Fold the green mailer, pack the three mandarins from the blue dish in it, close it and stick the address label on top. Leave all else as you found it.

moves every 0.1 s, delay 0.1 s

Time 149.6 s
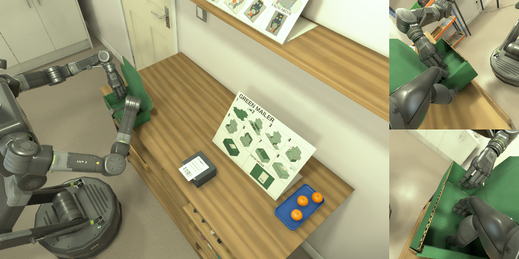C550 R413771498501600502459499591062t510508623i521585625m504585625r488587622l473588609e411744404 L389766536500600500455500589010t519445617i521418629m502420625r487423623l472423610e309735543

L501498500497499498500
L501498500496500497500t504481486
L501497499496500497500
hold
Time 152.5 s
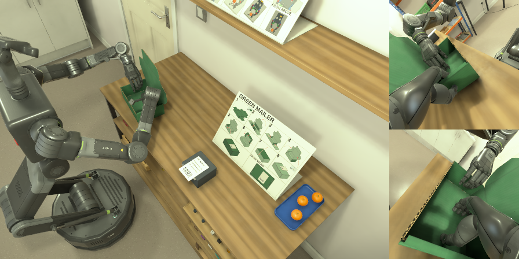C550 R434771514499600503459497591066t523504624i521586625m504585625r488587622l473588609e433744420 L411765552504600495455506589004t519443616i521423629m503424624r487425623l472424610e330736559

R501500500500500500500t496507501i500501500m500500501
Rt522527499i501514498m500509502r500504500
Rt546546486i503537489m500535499r499516499l497506498
Rt549564468i505546481m500551491r497536493l493516493
Rt521571455i505540476m500552482r495549480l490528483
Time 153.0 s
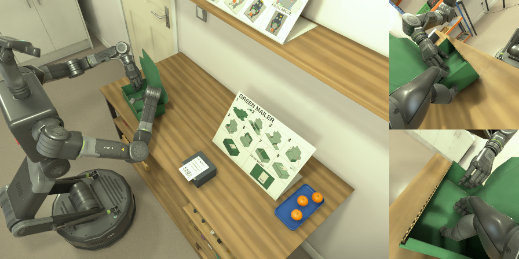C550 R436770514499600502459498591057t544526624i522601623m504594627r487592622l472589609e433744420 L411765552503600495455506589004t520443616i521423629m503424624r488426623l472424610e330735559

Rt490556462i503521484m500535479r496539478l491526481 Lt503483487
Rt484532476i501510491r498521484 L499500500500500500500t500484488i500506500r500502500
Rt491511491i500505495m500509491r499508492 Lt499485489
R500499499t494504498i500502497l499503496 Lt498485489m500501500r500499500
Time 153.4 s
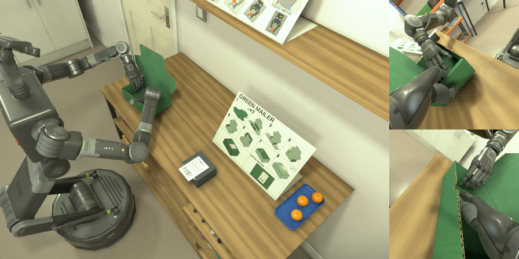C550 R435771514499600503459497591030t561600576i527641600m504650606r483642601l461619590e433745419 L411764552504600495455506589003t522441615i520421629m503425624r488430622l472424610e330735559

Rt496502500l499503497
hold
Ri500499500 L500500499500501500500
Ri500503496l500501499 L501501499501501501500
